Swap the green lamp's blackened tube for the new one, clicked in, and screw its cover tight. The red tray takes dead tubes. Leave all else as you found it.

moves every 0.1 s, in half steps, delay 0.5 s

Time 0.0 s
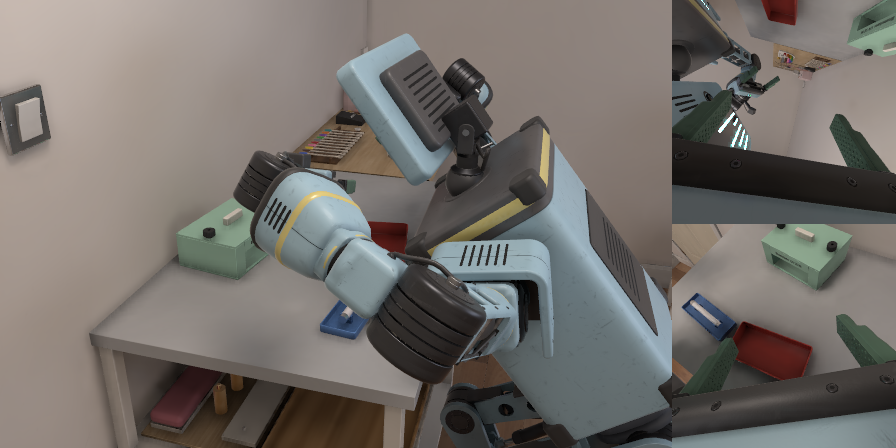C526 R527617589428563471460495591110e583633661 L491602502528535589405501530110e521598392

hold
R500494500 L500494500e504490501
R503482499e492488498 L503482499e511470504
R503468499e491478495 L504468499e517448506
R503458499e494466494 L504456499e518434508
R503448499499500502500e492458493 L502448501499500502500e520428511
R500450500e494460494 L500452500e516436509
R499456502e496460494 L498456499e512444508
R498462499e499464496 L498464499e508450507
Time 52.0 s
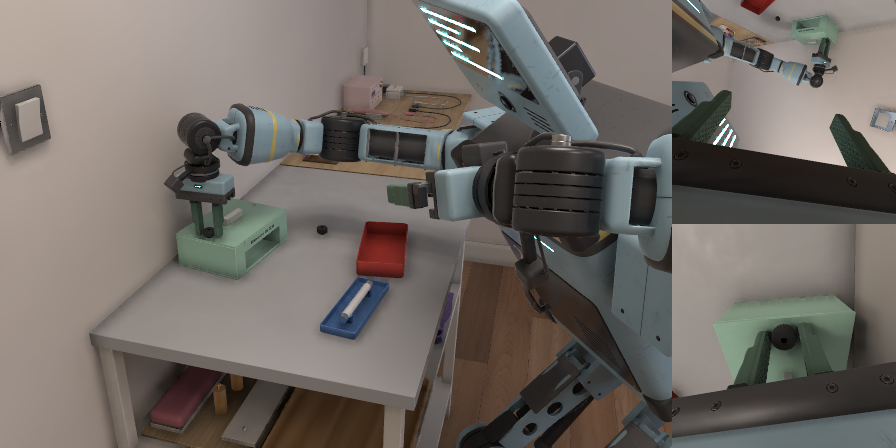C526 R431652556500600500408500540032e501611586 L528573424472535590405501470110e619556361

R500500500502610501500
R500500500502610501500
R500500500499610502500
R500500500499610502500
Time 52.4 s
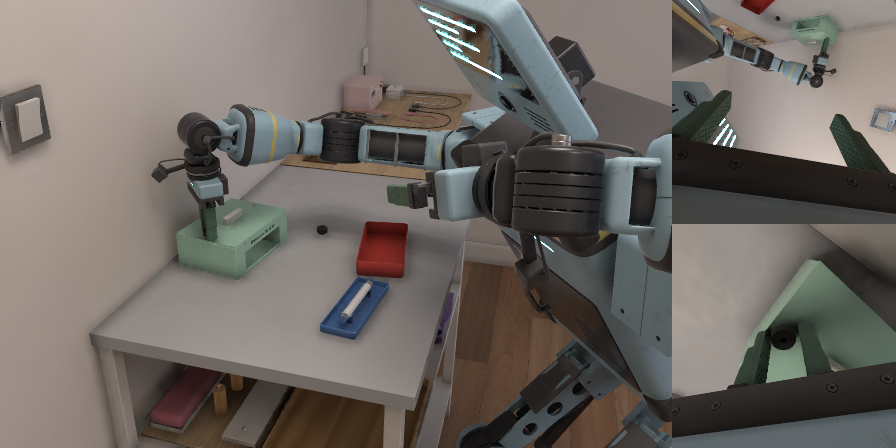C526 R431652556500600500468500595032e501611586 L528573424472535590405501470110e619556361

R500500500500610500500
R500500500500610500500
R500500500500608500500
R500500500500608500500
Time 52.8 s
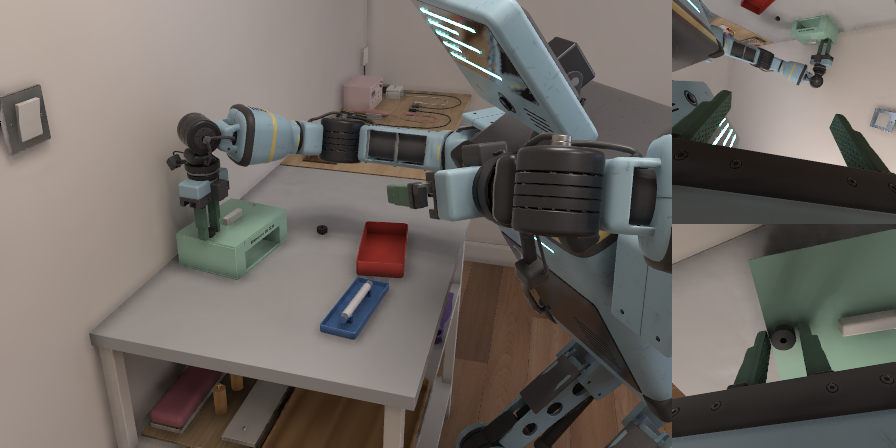C526 R431652556500600500549500587032e501611586 L528573424472535590405501470110e619556361

R500500500500610500500
R500500500500602500500
R500500500500564500500
hold
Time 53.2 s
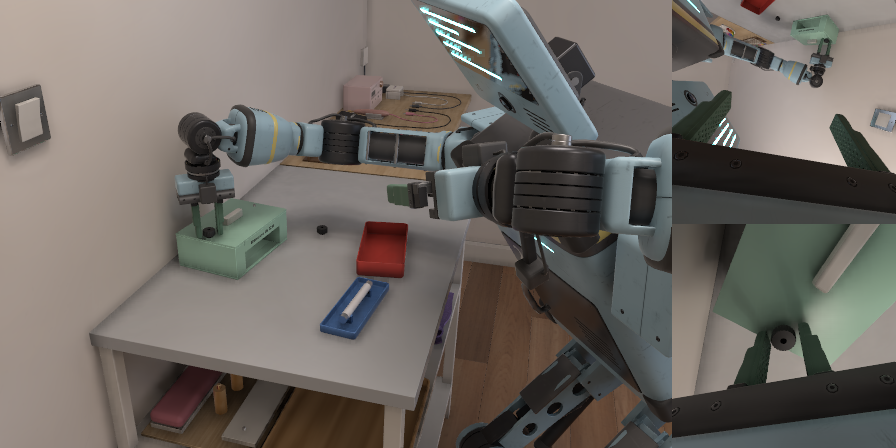C526 R431652556500600500597500523032e501613586 L528573424472535590405501470110e619556361

R500500500
R500500500500500500500
hold
R500500500500498500468
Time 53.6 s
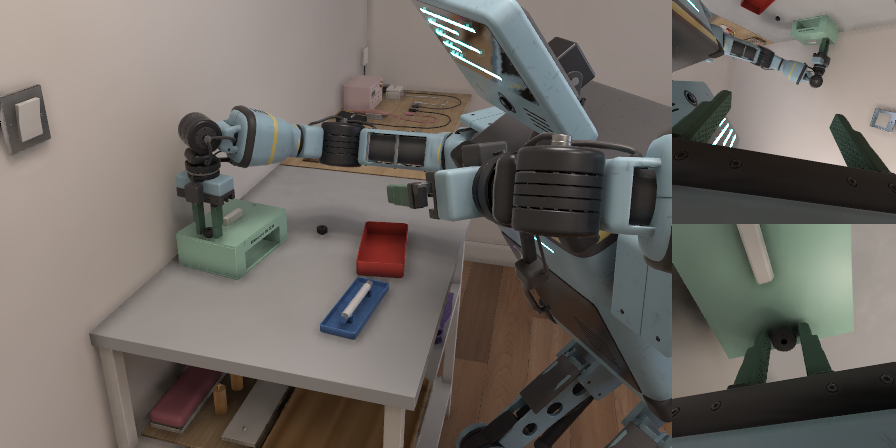C526 R431652556500600500581500441032e501614585 L528573424472535590405501470110e619556361

R500500500500488500500
R500500500500474500500
R500500500501440498500
R500500500501406498500
R500500500500392500500
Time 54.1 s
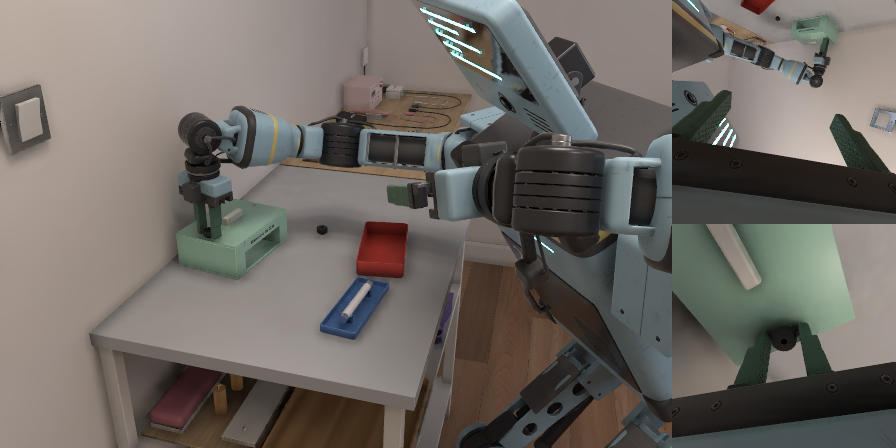C526 R431652556500600500578500437032e501614585 L528573424472535590405501470110e619556361

R500500500500392500500
R501500498500390500500
R501500498501390498500
R503500499499390497500
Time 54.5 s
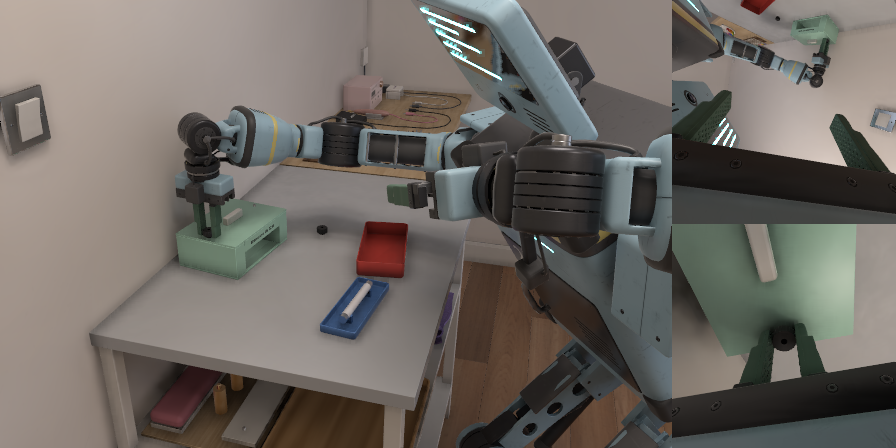C526 R431652556500600500597500477025e501613585 L528573424472535590405501470110e619556361

R502500501499390497500e501490503
R502500501501390498500
R502500501501390498500
R502500501501390498500
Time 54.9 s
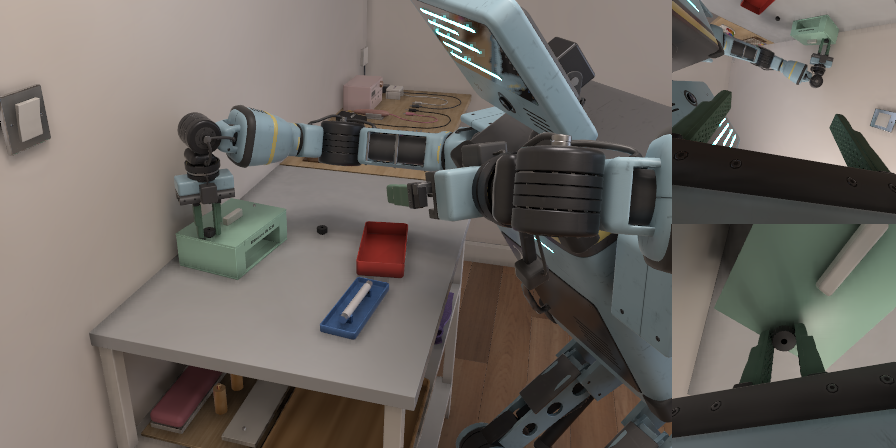C526 R431652556500600500588500547025e501613586 L528573424472535590405501470110e619556361

R502500501501390498500
R502500501501390498500
R502500501501390498500
R502500501501392498500
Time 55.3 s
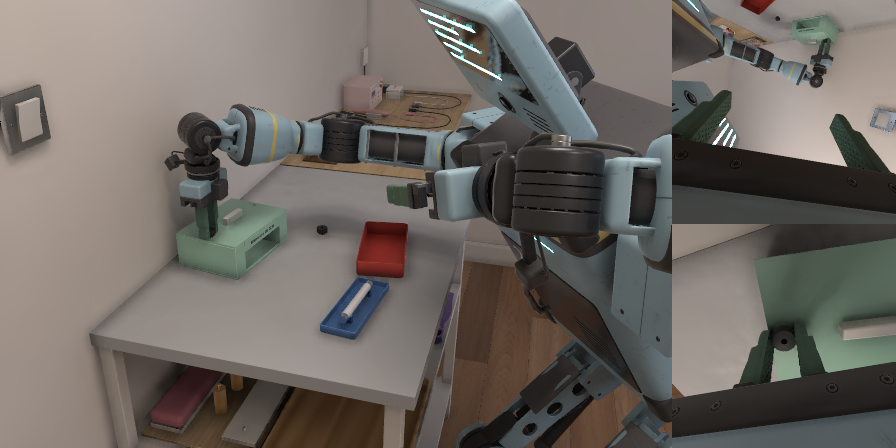C526 R431652556499600500524500597025e501611586 L528573424472535590405501470110e619556361

R502500501501392498500
R501500503501390498500
R501500503501390498500
R501500503501390498500
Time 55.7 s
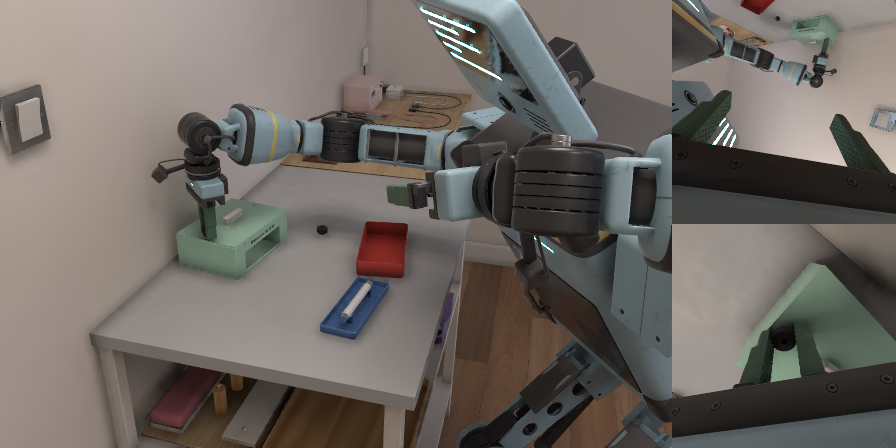C526 R431652556499600500445500583025e501611586 L528573424472535590405501470110e619556361

R501502503501390498500
R501502503501390498500
R501502503501390498500
R499502502501390498500
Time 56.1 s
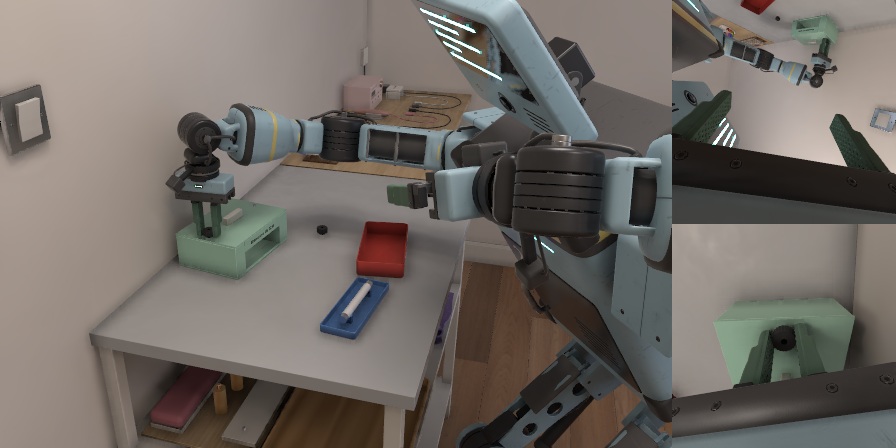C526 R431652556500600500401500516025e501611586 L528573424472535590405501470110e619556361

R499502502501390498500
R499502502501390498500e502488501
R499502502501398498500
R499502502503436499500
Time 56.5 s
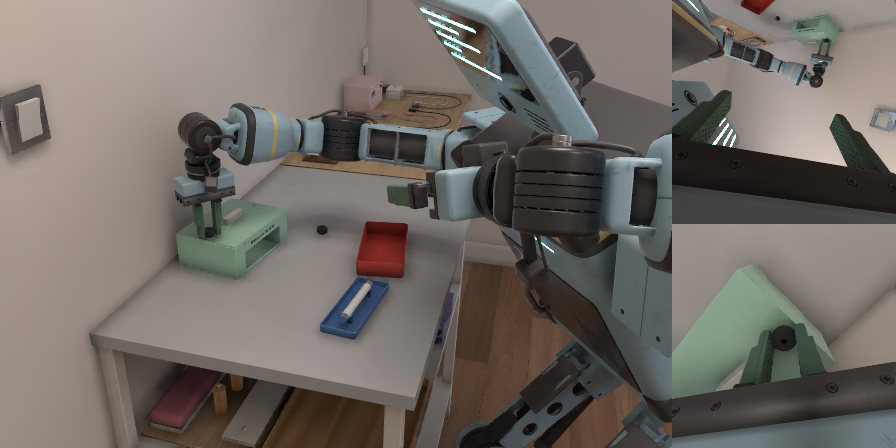C526 R431652556499600500422499437025e501610586 L528573424472535590405501470110e619556361

hold
hold
hold
R500502500502512501510
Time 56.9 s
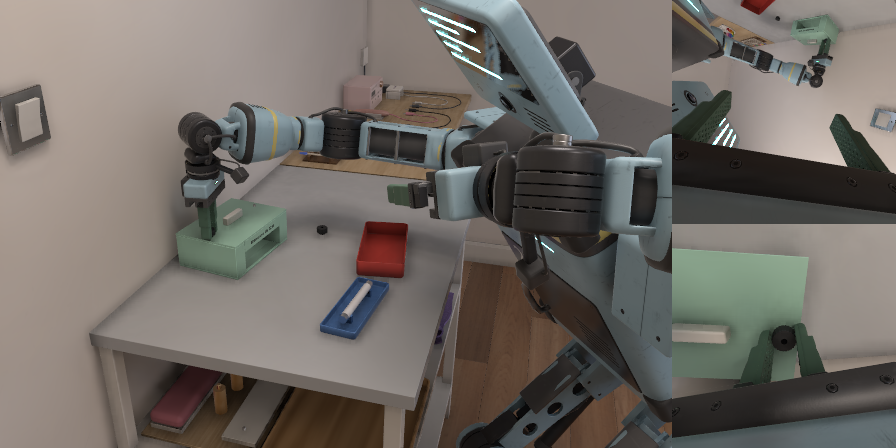C526 R431652556500600499493499400025e501609587 L528573424472535590405501470110e619556361

R500502500502528501507
R498500499500560500500
R498498499500592500500
R500498500500608500500
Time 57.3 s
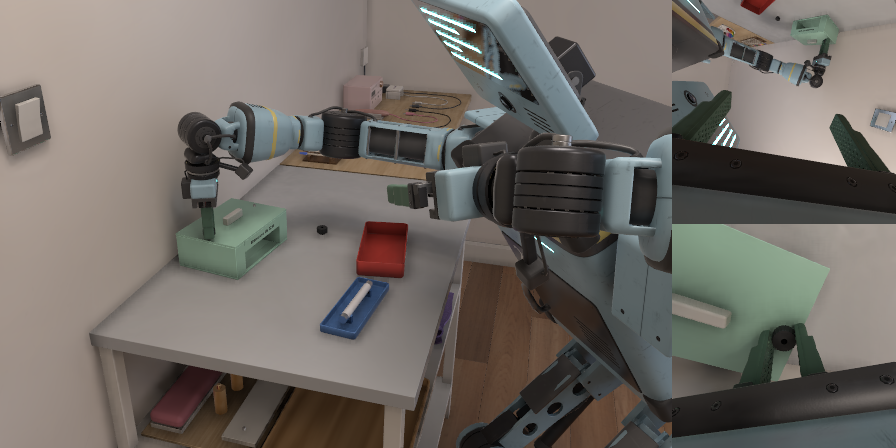C526 R431652556500600500512500401025e501608587 L528573424472535590405501470110e619556361

R500500500500610500500
R500500500502610501500
R500500500502610501500
R501500498500610500500
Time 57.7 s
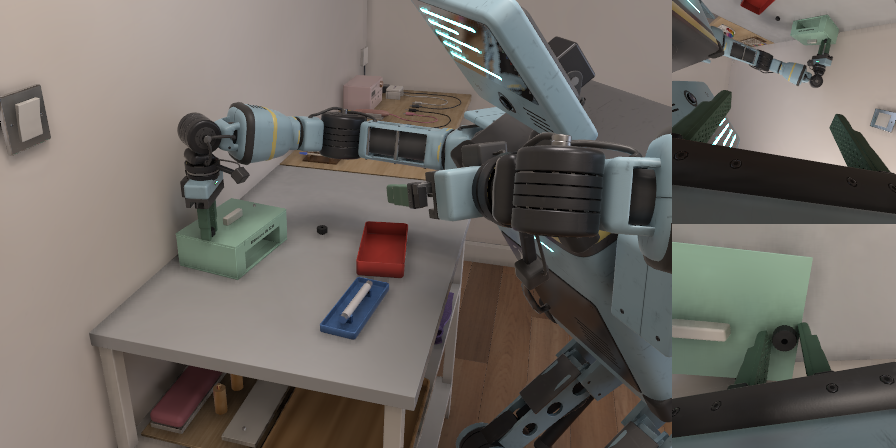C526 R431652556500600500478500402032e501609587 L528573424472535590405501470110e619556361

R500500500499610502500
R500500500499610502500
R500500500500610500500
R500500500500610500500
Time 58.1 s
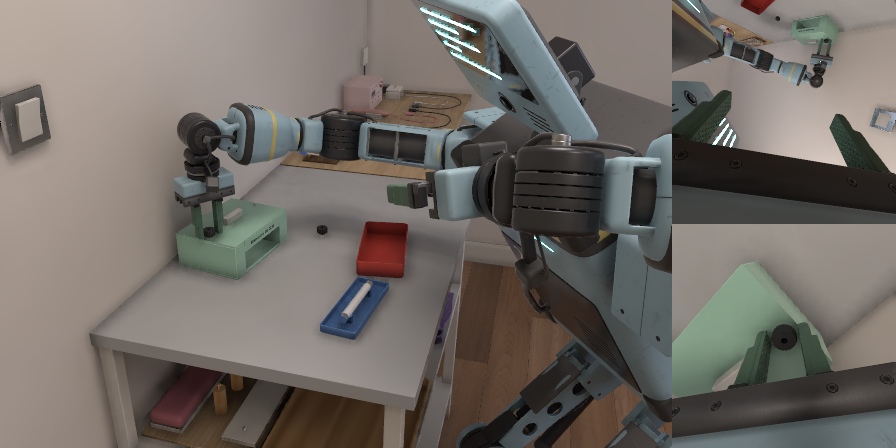C526 R431652556500600500413500451032e501609586 L528573424472535590405501470110e619556361

R500500500502608501500
R500500500502608501500
R500500500500610500500e500496500
R500500500500610500500
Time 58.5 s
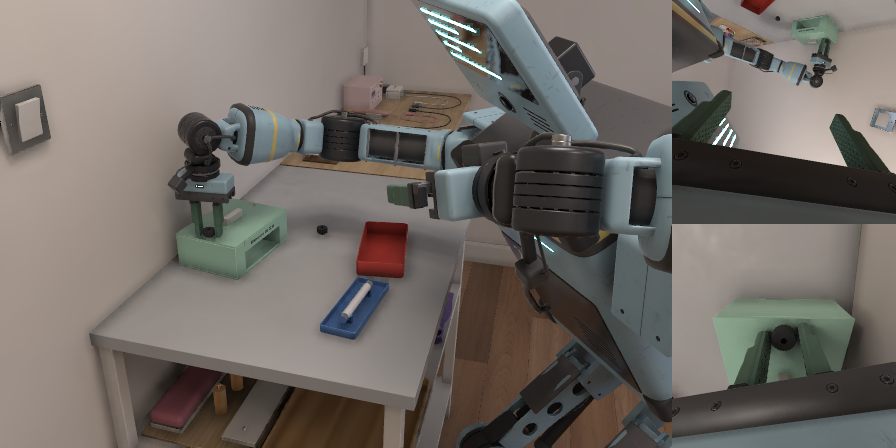C526 R431652556500600500405500531032e501610586 L528573424472535590405501470110e619556361

R500498500499610502500
R500500500499610502500
R500500500502610501500
R500502500502610501500
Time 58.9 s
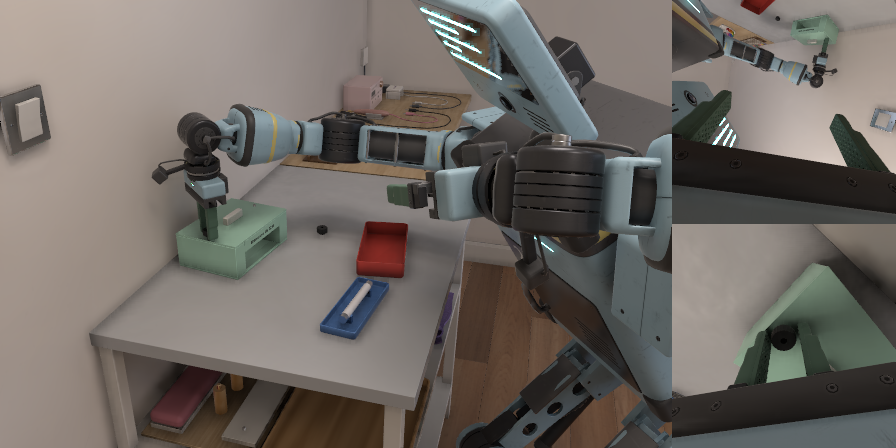C526 R431652556500600500458500591032e501611586 L528573424472535590405501470110e619556361

R500502500500610500500
R500500500500610500500
R500498500500610500500
R500500500500610500500
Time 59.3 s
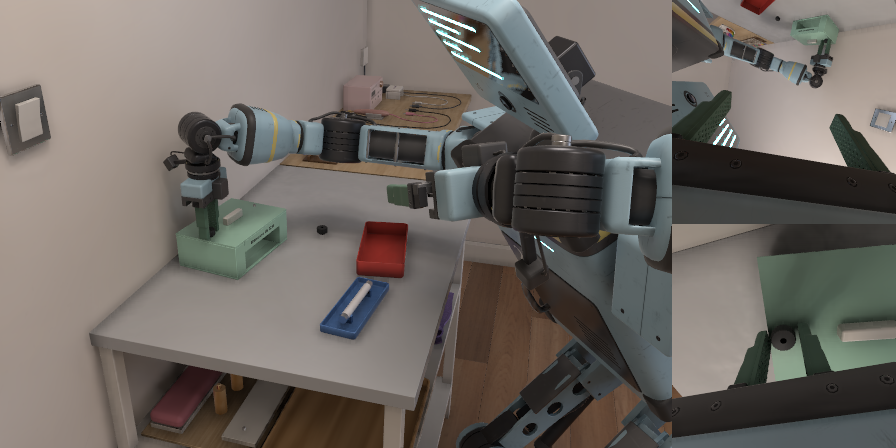C526 R431652556500600500540500592032e501611586 L528573424472535590405501470110e619556361

R500500500500610500500
R500500500500608500500
R500500500500602500500
R500500500502564501500e498496499
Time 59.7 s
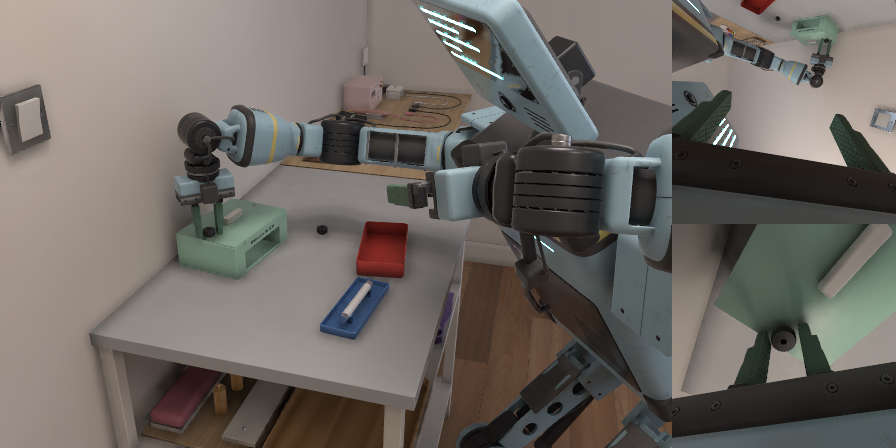C526 R431652556500600500595500533032e501612585 L528573424472535590405501470110e619556361

R500500500502522501500
hold
hold
R500500500498488499468
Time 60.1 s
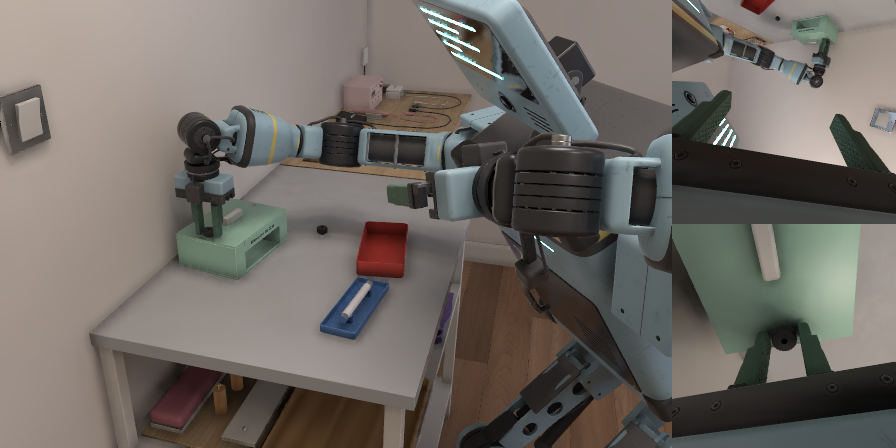C526 R431652556500600500588500453032e500614585 L528573424472535590405501470110e619556361

R500500500498472499500
R500500500500440500500
R500500500500408500500
R500500500500392500500
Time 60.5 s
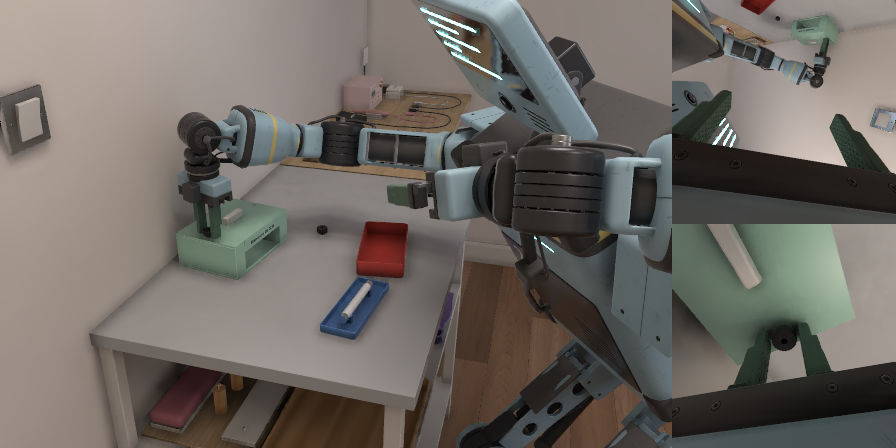C526 R431652556500600501578500437032e501613585 L528573424472535590405501470110e619556361

R500500500500390500500
R500500500500390500500
R500500500500390500500
R500500500501390498500
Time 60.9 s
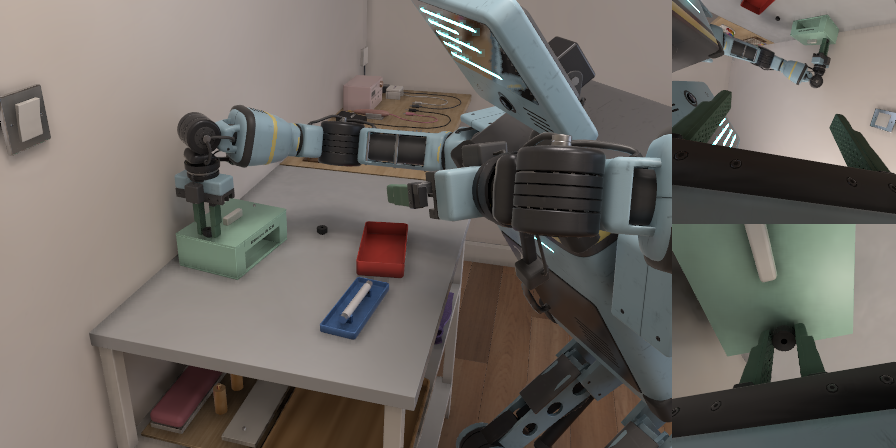C526 R431652556500600500594500466024e501613585 L528573424472535590405501470110e619556361

R500500500501390498500
R502502501501390498500
R502502501501390498500
R502502501501390498500
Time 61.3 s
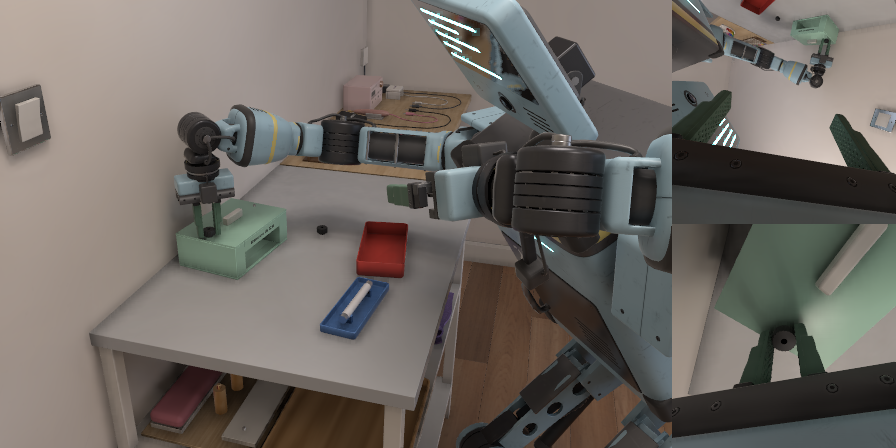C526 R431652556500600500588500547024e501612586 L528573424472535590405501470110e619556361

R502502501501390498500
R502502501501390498500
R502502501501390498500
R502502501501390498500
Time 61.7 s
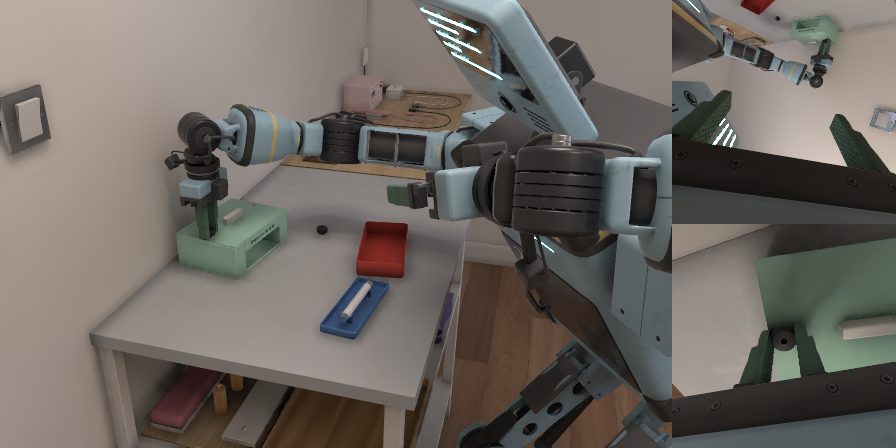C526 R431652556499600500515500599024e501612586 L528573424472535590405501470110e619556361

R502502501501390498500
R501502503501390498500
R501502503501390498500e498492499
R501502503501390498500
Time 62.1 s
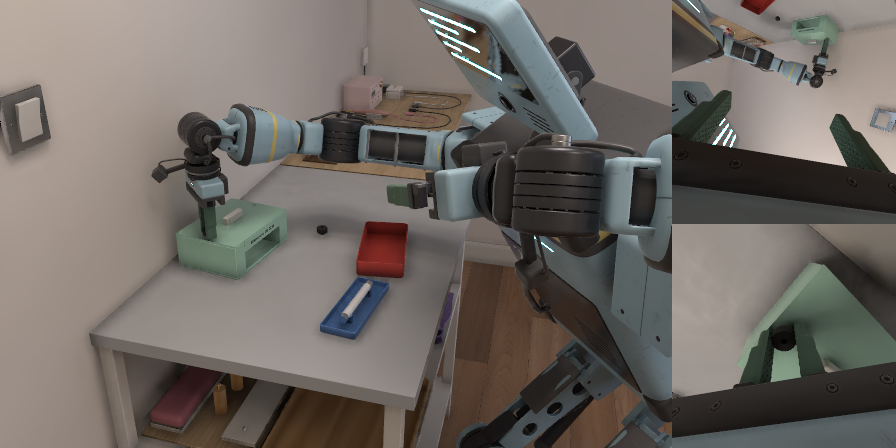C526 R431652556499600500445500583024e501611586 L528573424472535590405501470110e619556361

R501502503501390498500
R501502503501390498500
R499502502501390498500
R499502502501390498500
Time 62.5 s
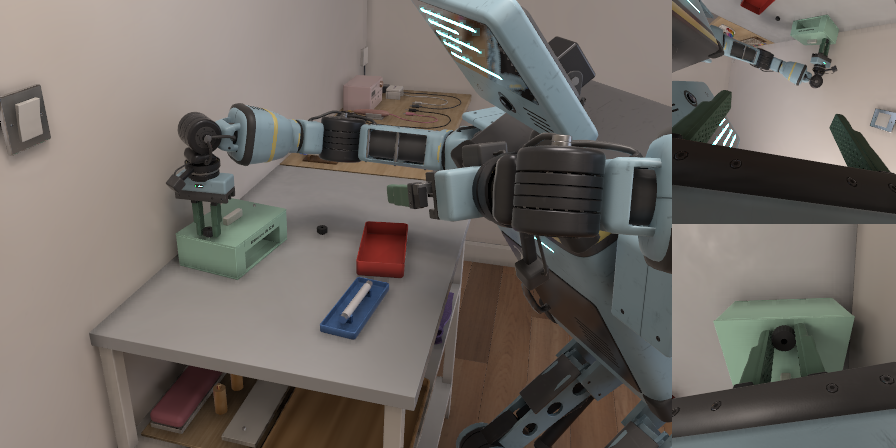C526 R431652556499600500401499515024e501611586 L528573424472535590405501470110e619556361

R499502502503392499500
R499502502503390499500
R499502502501398498500
R499502502501436498500
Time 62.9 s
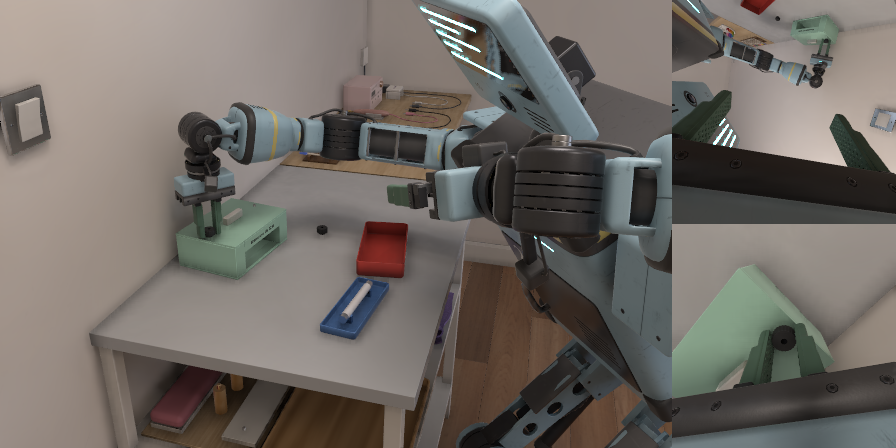C526 R431652556499600499422499437024e501610587 L528573424472535590405501470110e619556361

hold
hold
hold
R500502500502512501510
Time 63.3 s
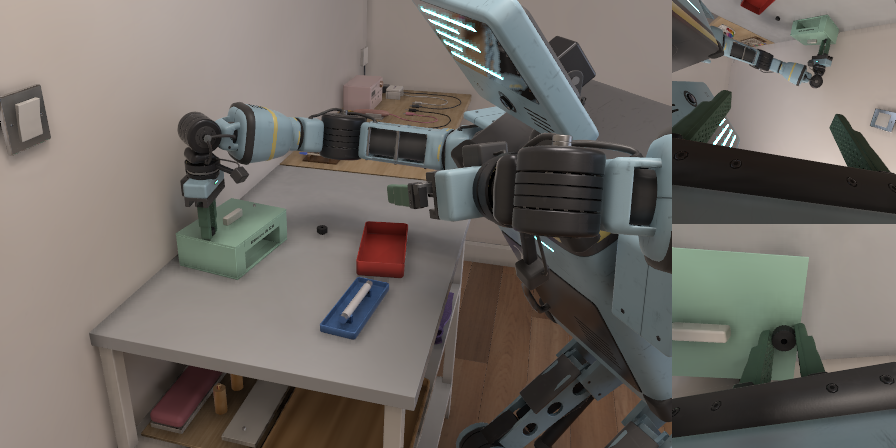C526 R431652556500600500493500400024e501609586 L528573424472535590405501470110e619556361

R499500502502528501508
R498498499500562500500
R499498497500594500500
R501500498500608500500e498496499
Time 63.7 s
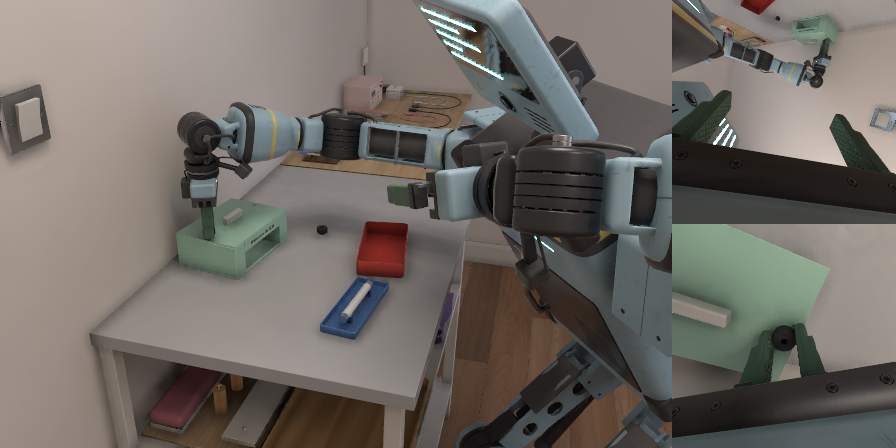C526 R431652556500600500512500401024e501609586 L528573424472535590405501470110e619556361

R500500500502610501500
R500498500501610503500
R500500500499610502500
R500502500500610500500
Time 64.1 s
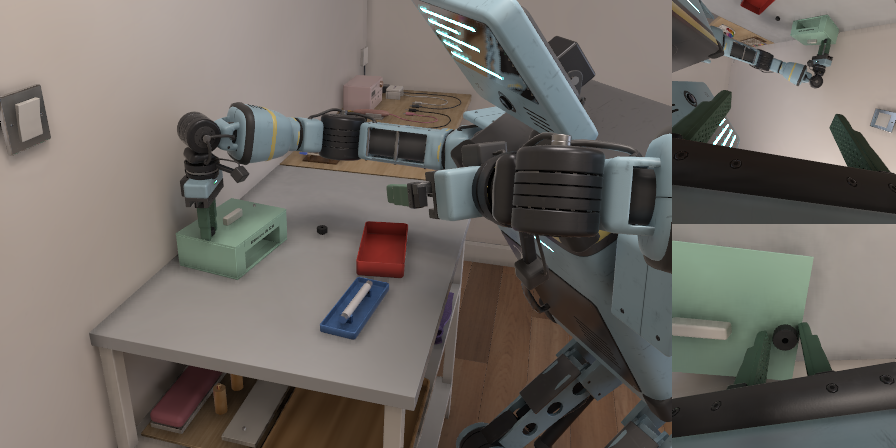C526 R431652556500600500478500402032e501609586 L528573424472535590405501470110e619556361

R500500500500610500500
R500500500500610500500
R500500500500610500500
R500500500502608501500
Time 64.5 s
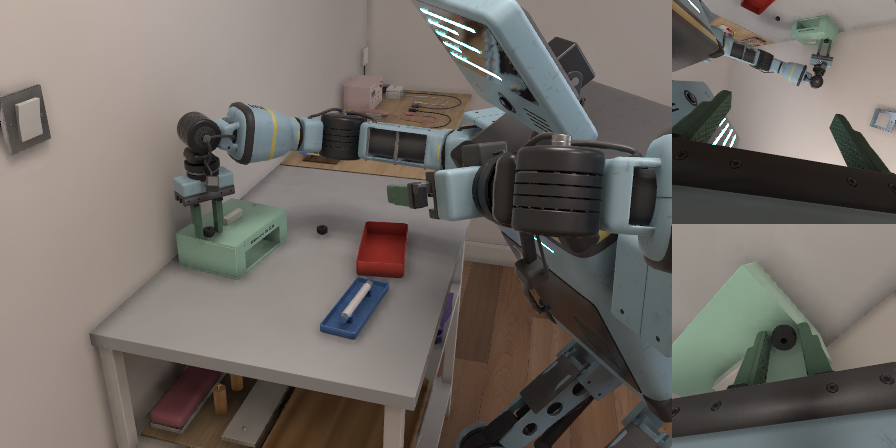C526 R431652556500600500413500450032e501609586 L528573424472535590405501470110e619556361

R500500500501608503500
R500500500499610502500
R500500500500610500500e500496500
R500500500500610500500
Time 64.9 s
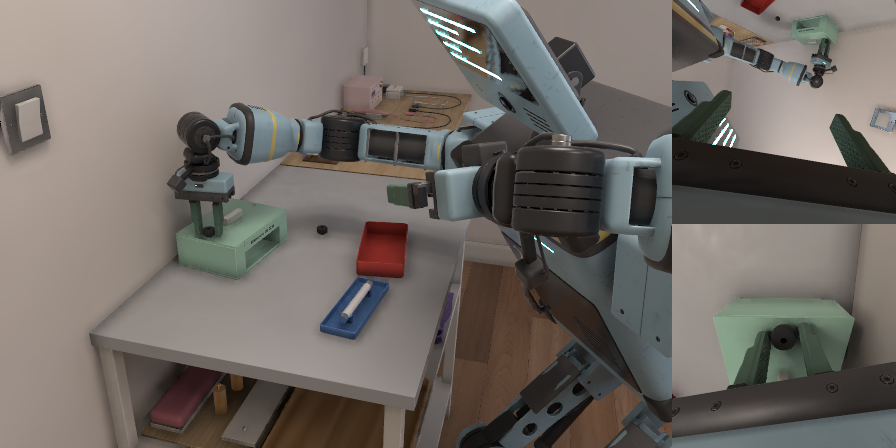C526 R431652556500600500409501541032e501610586 L528573424472535590405501470110e619556361

R500500500502610501500
R500500500502610501500
R498500499500610500500
R500500500500610500500
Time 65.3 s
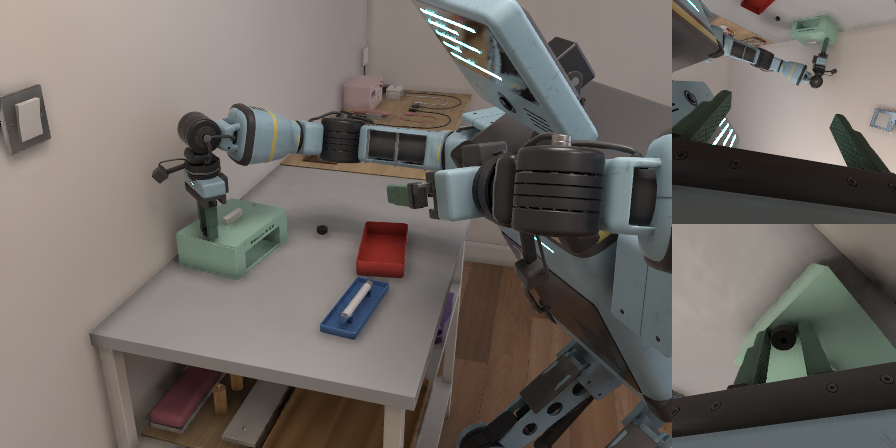C526 R431652556500600500468500595032e501611586 L528573424472535590405501470110e619556361

R502500501500610500500
R501500498502610501500
R500500500502610501500
R500500500499610502500
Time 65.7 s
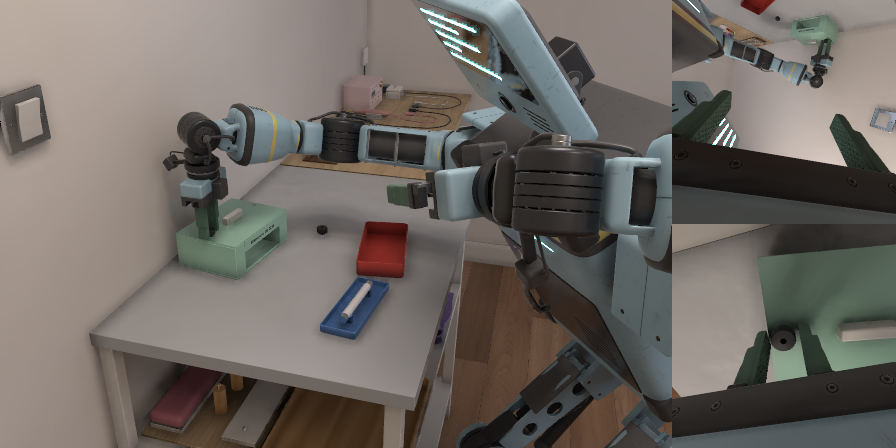C526 R431652556500600500539500592032e501611586 L528573424472535590405501470110e619556361

R499500502499610502500
R500500500500610500500
R501500498500602500500
R500500500500564500500
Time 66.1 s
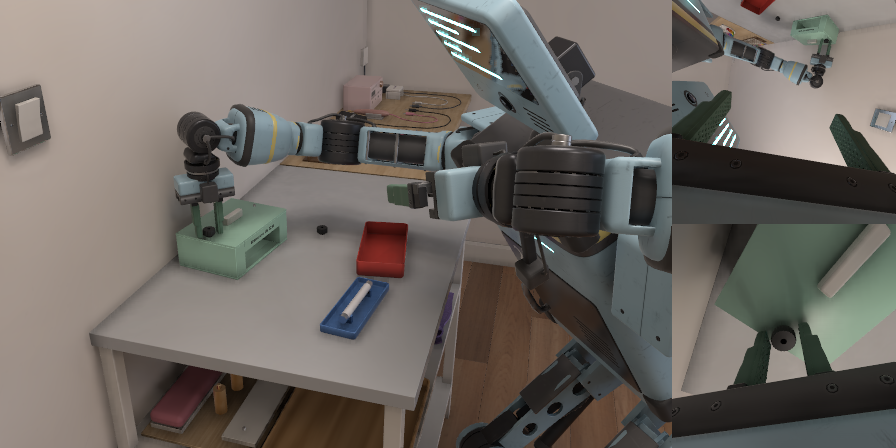C526 R431652556500600500595500532032e500612585 L528573424472535590405501470110e619556361

hold
R500500500500504500500
hold
hold
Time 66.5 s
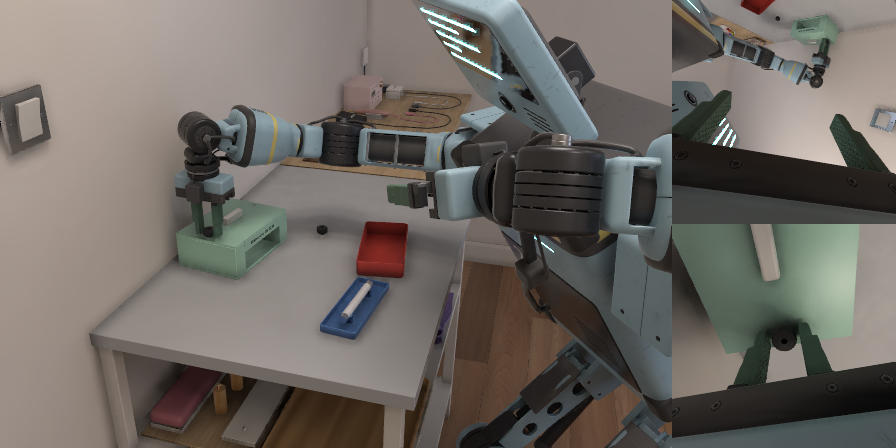C526 R431652556500600500588500453032e501613585 L528573424472535590405501470110e619556361

R500500500500488500468e499492502
R500500500500472500500
R500500500500438500500
R500500500500406500500
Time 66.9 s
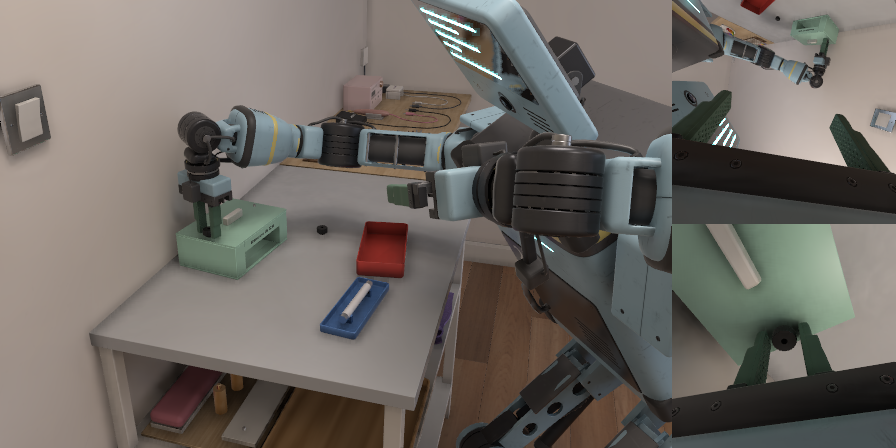C526 R431652556500600500577500436032e500614585 L528573424472535590405501470110e619556361

R500500500501392498500
R499500502501390498500
R500500500500390500500
R500500500500390500500
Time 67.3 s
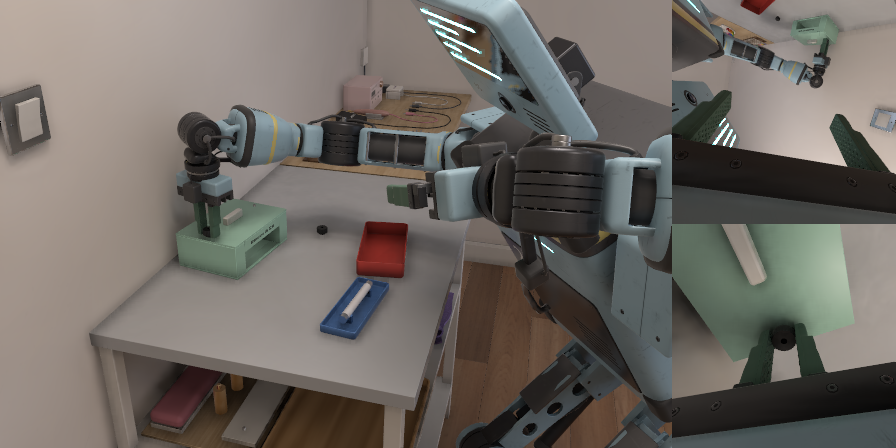C526 R431652556500600500586500449024e501613585 L528573424472535590405501470110e619556361

R500500500501390498500
R500500500501390498500
R499500502501390498500
R499500502501390498500
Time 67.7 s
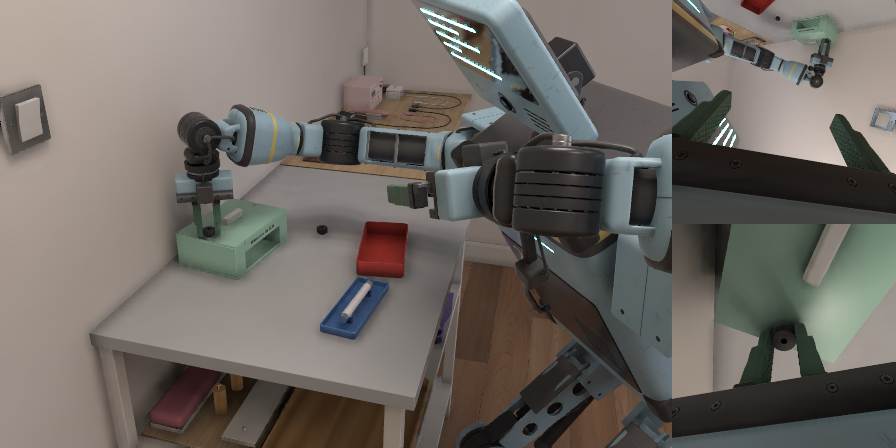C526 R431652556499600500593500537024e501612586 L528573424472535590405501470110e619556361

R499500502501390498500
R500500500501390498500
R500500500501390498500
R500500500500390500500
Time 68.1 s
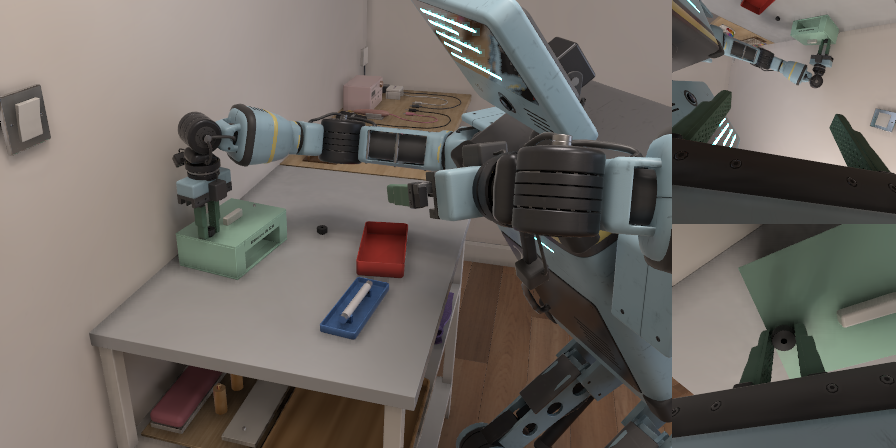C526 R431652556499600500544500590024e501612586 L528573424472535590405501470110e619556361

R500500500500390500500
R499500502501390498500
R500500500500390500500
R500500500500390500500e499488502
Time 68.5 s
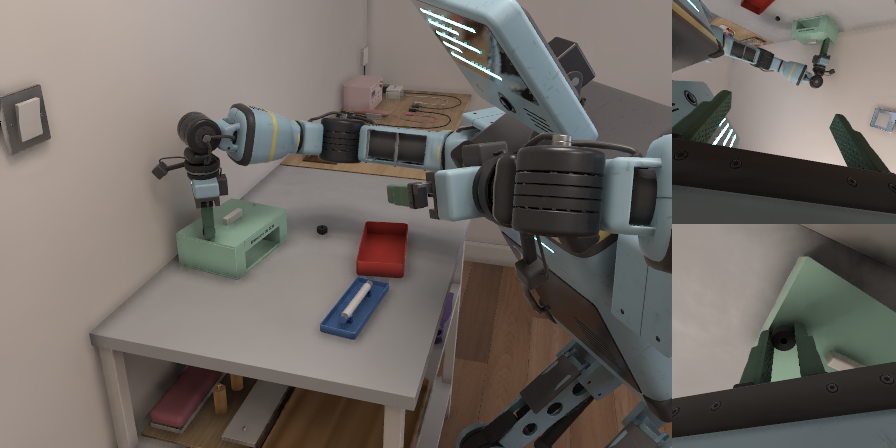C526 R431652556500600500464500593024e501611586 L528573424472535590405501470110e619556361

R500500500501390498500
R499500502501390498500
R499500502501390498500
R500500500499390497500
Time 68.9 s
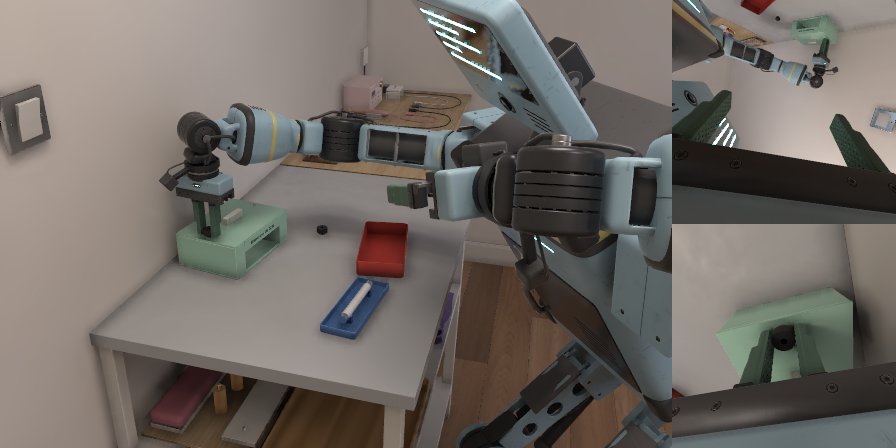C526 R431652556500600500407500536024e501611586 L528573424472535590405501470110e619556361

R500502500501390498500
R500502500501390498500
R499502502501390498500
R499502502501398498500
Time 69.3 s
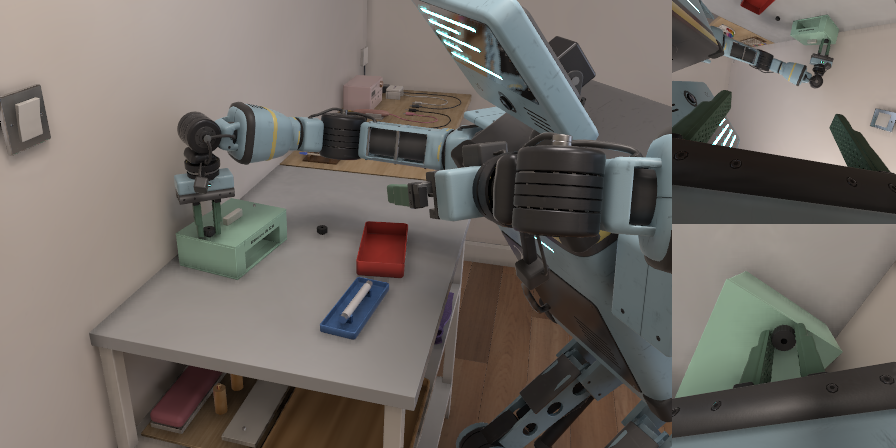C526 R431652556499600500416500446024e501609586 L528573424472535590405501470110e619556361

R500502500501436498500
hold
R500502500500496500500
hold
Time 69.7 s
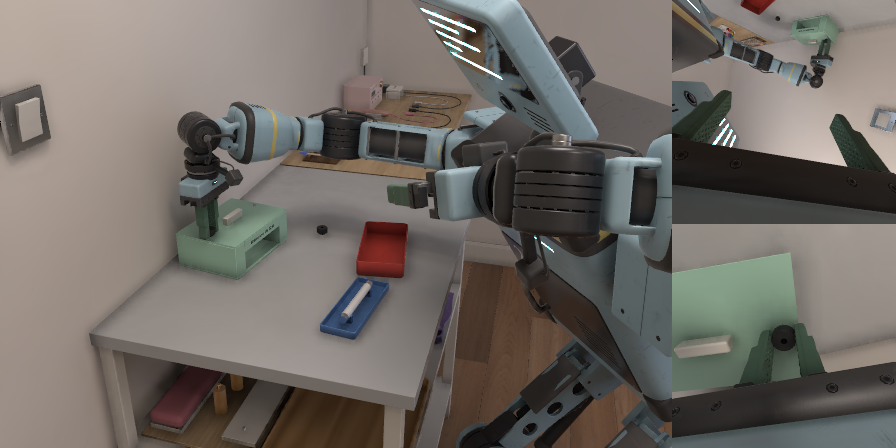C526 R431652556500600500484500401024e501609586 L528573424472535590405501470110e619556361

hold
R499500502500512500510
R500500500500528500508
R500500500500562500500
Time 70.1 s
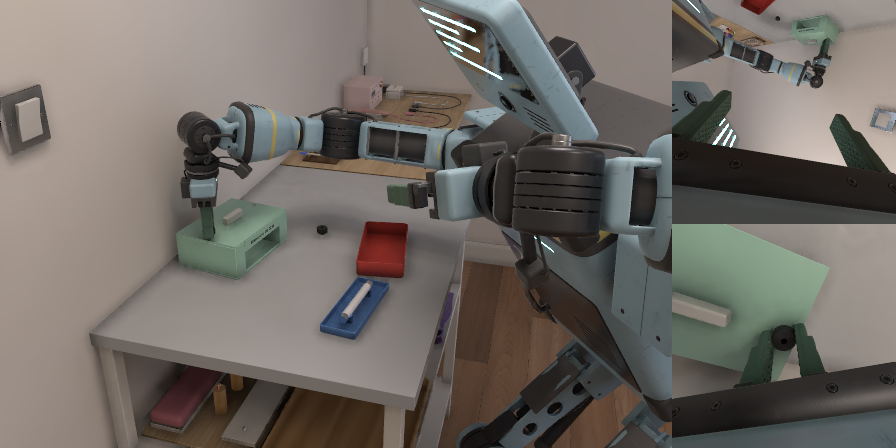C526 R431651556500600500512500401024e501609586 L528573424472535590405501470110e619556361

R500500500502592501500
R500498500502606501500
R500498500500610500500
R500500500500610500500
